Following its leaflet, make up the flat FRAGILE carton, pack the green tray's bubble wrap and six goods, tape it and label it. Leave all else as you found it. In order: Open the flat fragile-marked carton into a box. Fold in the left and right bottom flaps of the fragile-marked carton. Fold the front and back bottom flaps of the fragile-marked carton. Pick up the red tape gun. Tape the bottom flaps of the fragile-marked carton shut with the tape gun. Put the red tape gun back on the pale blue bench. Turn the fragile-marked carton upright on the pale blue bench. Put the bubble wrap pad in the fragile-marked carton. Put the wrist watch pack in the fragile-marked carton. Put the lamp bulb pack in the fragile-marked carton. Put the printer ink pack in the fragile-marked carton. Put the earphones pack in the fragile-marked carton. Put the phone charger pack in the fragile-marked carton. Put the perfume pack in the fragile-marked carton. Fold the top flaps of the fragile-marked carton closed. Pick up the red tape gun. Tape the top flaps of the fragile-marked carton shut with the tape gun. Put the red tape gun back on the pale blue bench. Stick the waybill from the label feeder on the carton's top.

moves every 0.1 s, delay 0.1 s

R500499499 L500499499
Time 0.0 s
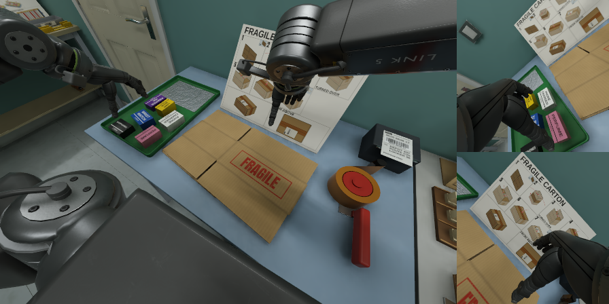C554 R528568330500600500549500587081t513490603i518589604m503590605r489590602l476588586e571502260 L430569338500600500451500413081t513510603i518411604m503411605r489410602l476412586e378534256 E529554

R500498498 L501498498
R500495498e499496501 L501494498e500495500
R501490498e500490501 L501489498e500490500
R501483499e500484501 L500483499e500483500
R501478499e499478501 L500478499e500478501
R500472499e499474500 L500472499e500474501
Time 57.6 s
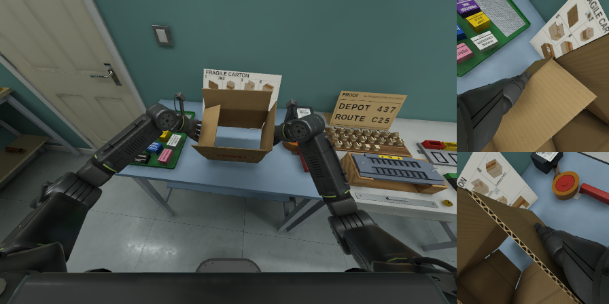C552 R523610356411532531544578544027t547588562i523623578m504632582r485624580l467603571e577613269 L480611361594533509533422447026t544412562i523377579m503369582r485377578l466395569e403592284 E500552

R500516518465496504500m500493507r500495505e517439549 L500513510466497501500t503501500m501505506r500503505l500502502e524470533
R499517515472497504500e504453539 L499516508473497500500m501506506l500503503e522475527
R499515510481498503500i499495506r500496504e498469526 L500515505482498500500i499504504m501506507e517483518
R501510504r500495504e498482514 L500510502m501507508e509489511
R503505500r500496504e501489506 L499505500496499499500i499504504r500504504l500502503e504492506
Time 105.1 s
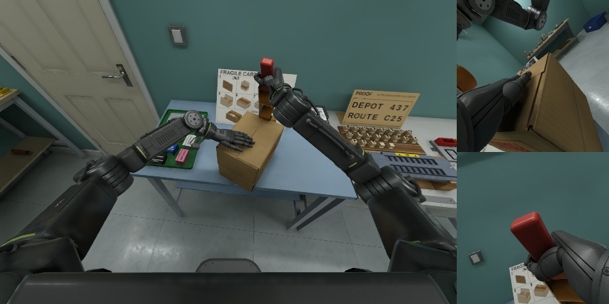C552 R520567377435532569561467572000t511536601i517536603m503538603r490545600l475559592e589590286 L501629349532595499405532506025t547413562i522380581m503371585r485378582l467397572e420590296 E500552

R493502490 Li500503503
hold
Li500503503
Li500503504
hold
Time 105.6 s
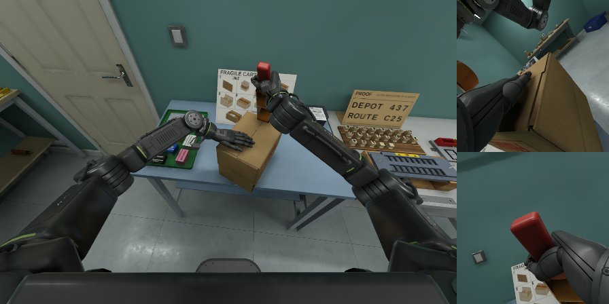C552 R518567373435531570560465572000t511536601i517536603m503538602r490545600l475558592e589591286 L501629349532595499405532506025t547413562i522380581m503371586r485379582l467397572e420590296 E500552

Li500503503
R499500499
R496501493500501500500
R492503487501501499500
R489504482502501499500
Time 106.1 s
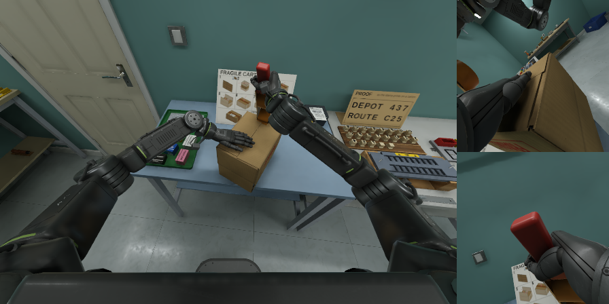C552 R517567372436531570561465571000t511536601i517536603m503538602r490545600l475558592e588591285 L501629349532595499405532506025t547413562i522380581m504371586r485379582l467397572e420590296 E500552

R488504480502501499500 Li500503504
R488503480502501500500
R487503480501501500500e494509498 Li500503503
R487503480501501500500e494508498
R487503479501501499500e494508498
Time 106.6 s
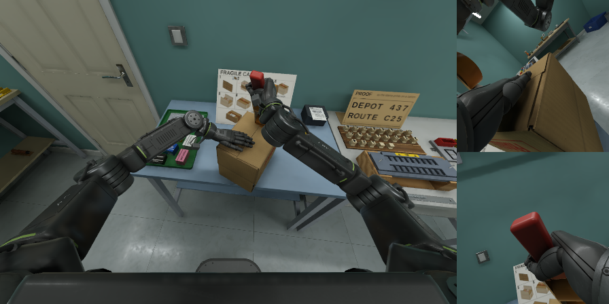C552 R512568364437530572561460569000t511536601i517536603m503538602r490545600l475559592e587595284 L501629349532595499405532506025t547413562i522380582m504371586r485379582l467397572e420590296 E500552

R487503479501500499500e494508498 Lr501501502
R487503479501500499500e494508498 Li500503504
R487503480501500500500e493508498
R488502481501500500500e493507498 L499503499i500503503r500504504
R491502486e495506498 L500491499r500504505
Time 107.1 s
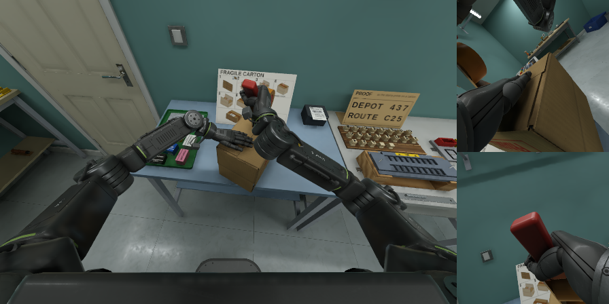C552 R508569356438529573560457567000t511536601i517536603m503538602r490545600l475559592e584598283 L501629349532595499405532506025t547413562i523380582m504371586r485378582l467397572e420590296 E500552

Re497503499 L500478499r500503503
L500478499
L495483500500499504500i500498498m501511509r500498497
L474489506499490510500m500502502r500497496e480482501
L452492512499481515500i500498498m500494495e467476497
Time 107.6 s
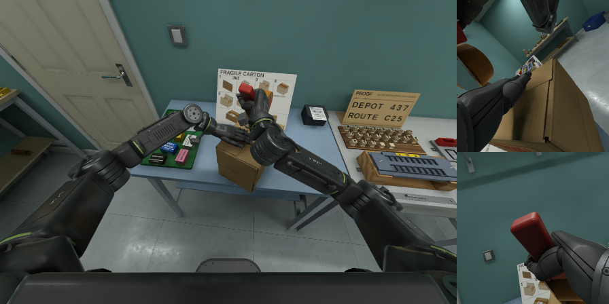C552 R506570353439528574560456567000t511536601i517536603m503538602r490545600l475559592e583599282 L500624349528596499404528505017t546413562i523381583m505386599r485381584l467397572e419587297 E500552

L446499513499479516500i500499499m499488489
L454506511500483513500m499488489
L472513506500490508500
L486518503m500497496
L495515500500498502500
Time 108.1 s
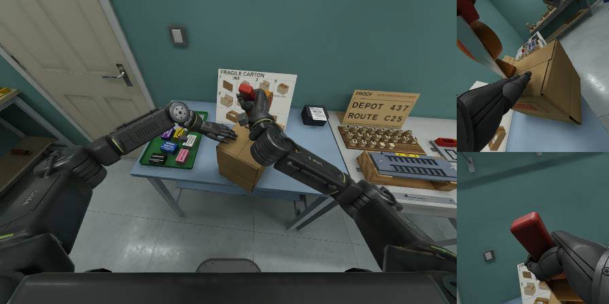C552 R506570353439528574560456567000t511536601i517536603m503538602r490545600l475559592e584599282 L483625354511599502402511484025t546413562i523380582m505370584r485379582l467397572e408580295 E500552

Lm498502503r500501501
Rt513533478l499494500 Lm498502503r499501502
Lm498503505r499501502
Lm497504506r499503504
Lm497505507r499505506
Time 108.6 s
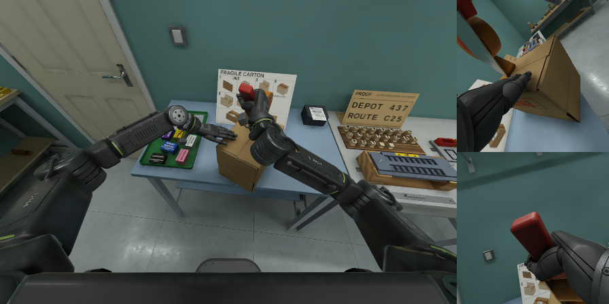C552 R506570354439528574560456567000t511536601i517536603m503538602r490545600l475559592e583600283 L482627354512599503402513483029t546413562i523376577m505366578r485375578l467397572e408582294 E500552

R500501499 Lm497507509
R495501494499501501500 Li499504505m497508510r499506507
R490502487500502501500e485514497 Li499505506m496508510
R485502482501502501500e477522493 L500506500m496509510
R484503480501502500500e472527489 Li499505506m496509511r500506506
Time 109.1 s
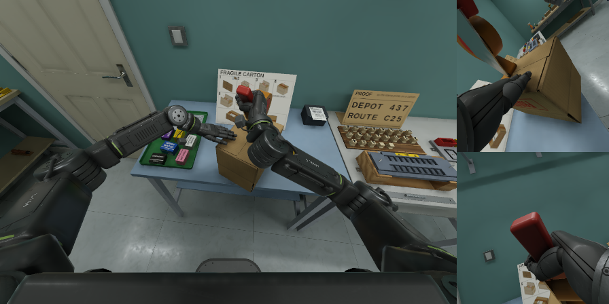C552 R504570351439528575561455566000t511536601i517536603m503538602r490545600l475559592e582601283 L482627354513599504402513483028t546413562i522377579m504367581r485376579l467397572e407582294 E500552

R484503479501502500500e470528485 Li500505506m497510511r500506507
R485503479501502500500e470527483 Li500506507m497510511
R485503479501501500500e471526480 Lm497510511r500506507
R486504478501500500500e472525478 Lm497511511
R486504478502500500500e472525476 Li500506506m497512511r500505505
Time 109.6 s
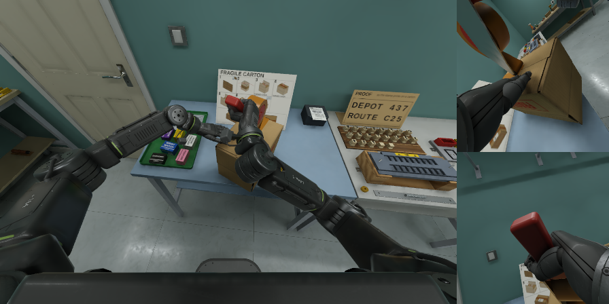C552 R498571344441527577561452563000t511536601i517536603m503538602r490545600l475559592e571611277 L482626355514599504402514483027t546413562i522379581m504369583r485378581l467397572e407582295 E500552

R486504478e472524474 Lm497512512
R486503478502500500500t513533479l500493499e473521474 Lm497512511r501505505
R487503479e477516477 Li501505505m497512511
R491503485e485511485 Lm497512512
R495502492500500501500 Lm497511511
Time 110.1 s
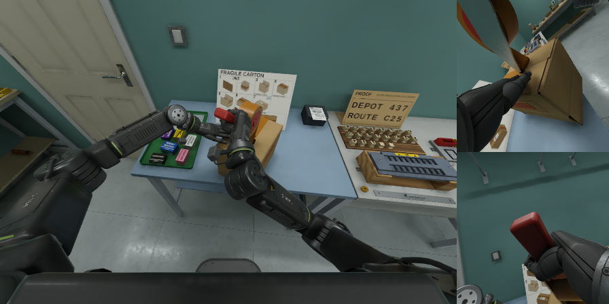C552 R492572335442525578560448561000t511536601i517536603m503538602r490545600l475559592e561619268 L483626355514599504403514483025t546413562i522380582m503370584r484379583l467397572e407582295 E500552

R498501497
Lm498513512r502504504
hold
Li501504505m498513513
R499500498
R495501493499500501500
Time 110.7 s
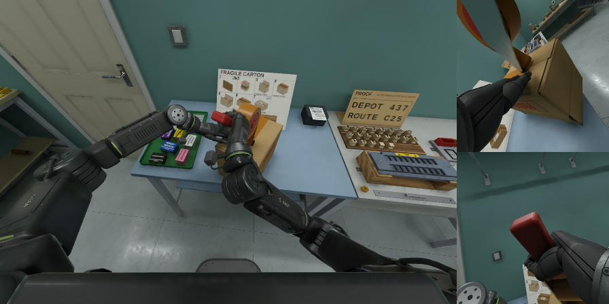C552 R491572333442524578560448561000t511536601i517536603m503538602r490545600l475559592e560620266 L482626355514599504403515483025t546413562i522380582m504370584r485379582l467397572e407582295 E500552

R491502486 Lm497514513r502503504
R488503481500499500500 Li501505505m497514514
R487503478 Lm497515514r502503503
R486503477501499500500
R486504477e486508482 Li502503503
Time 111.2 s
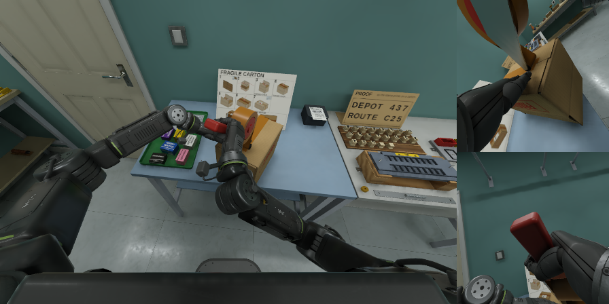C552 R487573327442524578559446561000t511536601i517536603m503538602r490545600l475559592e557622264 L482626355514599504403515483025t546413562i522380582m504370585r485379583l467397572e407582295 E500552

R486504477500499500500e484510477
R486504477500499500500e484509476
R486504477501499500500 Lm497516514r501502503
R486505478502499499500
R486508479505499498500 Li501503503r501502502
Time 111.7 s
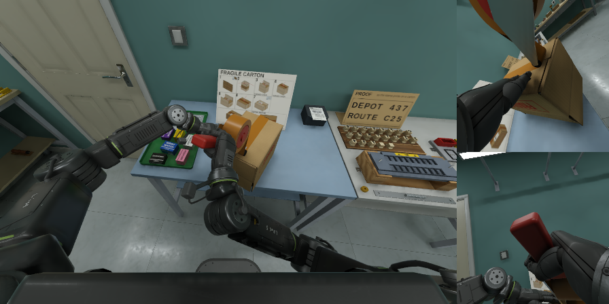C552 R482574318442523578557443559000t511536601i517536603m503538602r490545600l475559592e552625256 L482626355514599504403515483025t546413562i523380582m504370584r485379582l467397572e407582295 E500552

R487513480508499495500 Lr501503503
R487521479513498491500 Lm497517515
R486528477518497488500 Lr501502502
R485534475521496485500e530497500
R485536475523495484500e529496505
